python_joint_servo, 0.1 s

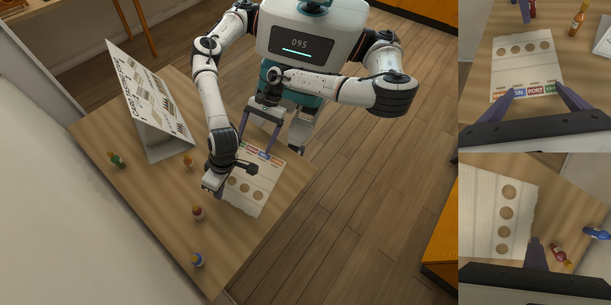R joints 98 2 -105 44 -82 77 -46, 649 -57 51, 19 -2 -98, 98 -4 19, 0. L joints 105 7 -106 119 67 -80 111, 407 -30 41, 50 -5 -87, -10 -100 0, 110. Torso joints 243. Base. Camera 831 79 718, -45 -23 -87, -43 90 -1
right.servo_j([1.706, 0.030, -1.841, 0.762, -1.428, 1.352, -0.805])
right.gripper.move(0.000)
left.servo_j([1.825, 0.116, -1.844, 2.068, 1.168, -1.398, 1.935])
left.gripper.move(0.110)
torso.move(0.243)
base.move(0.000, 0.000, 0.000)

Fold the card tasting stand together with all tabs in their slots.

right.servo_j([1.674, -0.007, -1.848, 0.688, -1.439, 1.328, -0.788])
